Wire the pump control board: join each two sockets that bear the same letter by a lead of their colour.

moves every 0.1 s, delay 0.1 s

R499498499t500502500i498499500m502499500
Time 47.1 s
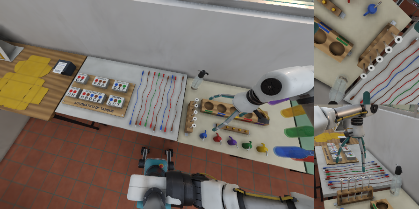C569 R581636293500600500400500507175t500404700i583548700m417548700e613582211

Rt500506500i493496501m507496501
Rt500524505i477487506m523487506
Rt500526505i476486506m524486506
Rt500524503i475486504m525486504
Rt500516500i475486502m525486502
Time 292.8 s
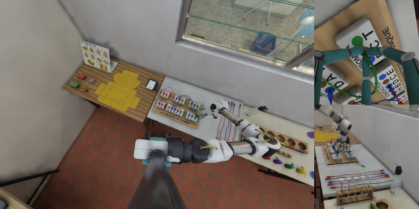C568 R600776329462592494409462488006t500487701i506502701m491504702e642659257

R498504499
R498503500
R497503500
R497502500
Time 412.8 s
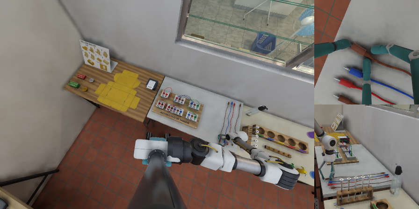C568 R661799271498600496541504591035t500460699i513508699m487508700e640649226

hold
hold
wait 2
R498499501
hold
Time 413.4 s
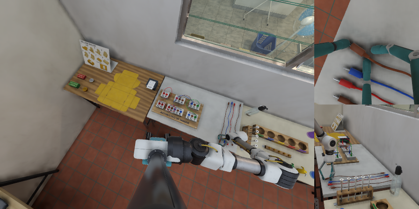C568 R661799271499600496541504591035t500460699i513508699m487508700e640649226

hold
R498498500
hold
hold
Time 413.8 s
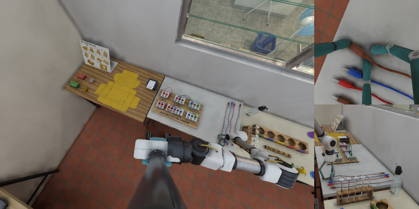C568 R661799272499600496541504591035t500460699i513508699m487508700e640649226

hold
hold
Ri497498500m503498500
Ri497498501m503498501
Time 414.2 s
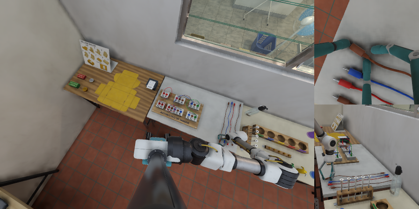C568 R661799272499600496541504591035t500460699i513508699m487508700e640649226

Rm503498501
Ri496498500m504498500
Rt500501500i495497499m505497499
Rm505497499
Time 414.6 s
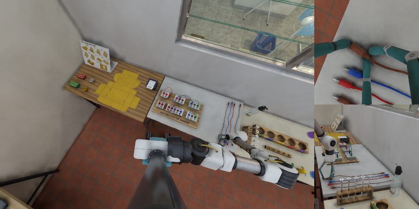C568 R661799272499600496541504591028t500460699i509505700m491505700e640649226

hold
Rm501499500
hold
hold
R500498501493500503500t500499500
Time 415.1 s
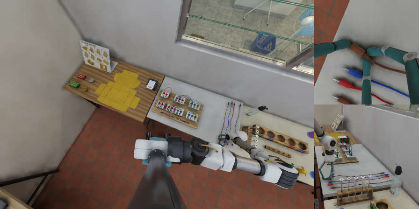C568 R661799272499600496541504591023t500460700i506504699m494503700e640649226

R501498503486500506500
R501498505480500509500
R500498507478500511500
R499497506477500511500
